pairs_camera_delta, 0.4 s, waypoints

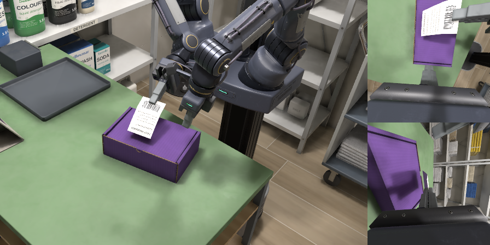R -88 -63 1202, -43 81 -40, -11 -48 -87, 0. L 10 0 1115, -26 69 67, 42 -54 73, 0. Base. Camera 881, 8 -77 -63

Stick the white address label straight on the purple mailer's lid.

R: position x=+14 y=+10 z=-10 rotation rx=-2.2 ry=-0.9 rz=+1.0 grip=-1 | L: position x=-1 y=+0 z=+0 rotation rx=+0.0 ry=-0.1 rz=+0.2 grip=+1 | base forward=+0 left=+0 turn_left=+0.0
